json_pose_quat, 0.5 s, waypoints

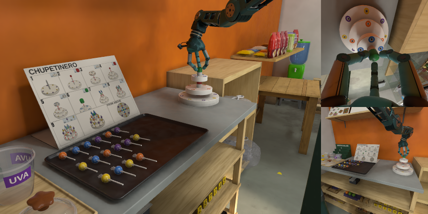R 641 -77 1004, -2 -28 -96, -9 -96 28, 29, tips 0 -23 152, 19 11 151, -20 11 152. Base. Camera -361 792 1237, 80 -50 -33, -53 -85 -1
{"arm": {"position": [0.641, -0.077, 1.004], "rotation": [0.140, 0.989, -0.048, -0.004], "gripper": 0.029, "thumb": [0.000, -0.023, 0.152], "index": [0.019, 0.011, 0.151], "middle": [-0.020, 0.011, 0.152]}, "base": [0.000, 0.000, 0.000]}

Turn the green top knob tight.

{"arm": {"position": [0.640, -0.077, 1.005], "rotation": [0.125, 0.868, 0.476, 0.067], "gripper": 0.031, "thumb": [0.000, -0.024, 0.152], "index": [0.020, 0.011, 0.151], "middle": [-0.020, 0.012, 0.152]}}
